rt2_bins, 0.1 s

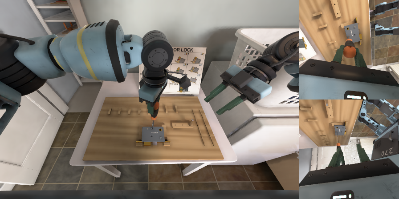R 423 -213 1006, -23 63 -74, -94 -35 0, 46. L 449 -16 962, 0 0 -100, -89 46 0, 32. Base. Head 0 48. Camera 203 0 1277, 67 0 -74, 0 -100 0

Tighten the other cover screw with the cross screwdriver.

0 128 128 128 128 128 128 149 128 128 128 128 128 83 209 128 128 128 128 128
